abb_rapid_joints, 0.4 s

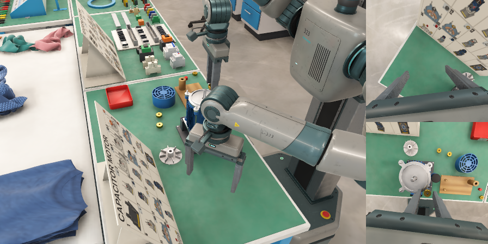R joints 125 20 -112 113 118 -71 86, 494 -43 1023, 0 0 -100, -8 -100 0, 38. L joints 97 47 -91 97 95 -93 -85, 631 292 950, 1 0 -100, 71 -71 1, 122. Torso joints 636. Base. Camera 878 768 1621, -24 -71 -66, -95 32 0
T_ROB_R: MoveAbsJ [125.2,20.2,-112.1,113.3,118.2,-71.0,86.2], vmax, fine, tool0;
T_ROB_R: g_MoveTo 38.3;
T_ROB_L: MoveAbsJ [96.6,46.8,-90.6,97.0,94.7,-93.1,-84.8], vmax, fine, tool0;
T_ROB_L: g_MoveTo 121.5;
Set_torso [636.2];
Set_base [0.0,0.0,0.0];

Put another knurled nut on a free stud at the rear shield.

T_ROB_R: MoveAbsJ [126.3,20.4,-111.9,112.3,119.7,-71.9,85.0], vmax, fine, tool0;
Set_base [0.0,0.2,0.0];
